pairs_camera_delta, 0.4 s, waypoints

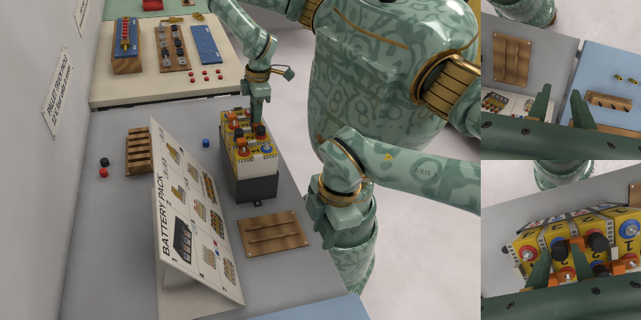R 44 -133 990, -2 74 67, 21 66 -72, 33. L 164 147 664, -1 74 68, 24 66 -71, 32. Base. Camera 772, 1 -74 -68

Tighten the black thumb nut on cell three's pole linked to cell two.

R: position x=+0 y=+0 z=+0 rotation rx=+0.2 ry=-8.3 rz=-7.7 | L: position x=+0 y=+0 z=+0 | base forward=+0 left=+0 turn_left=+0.0
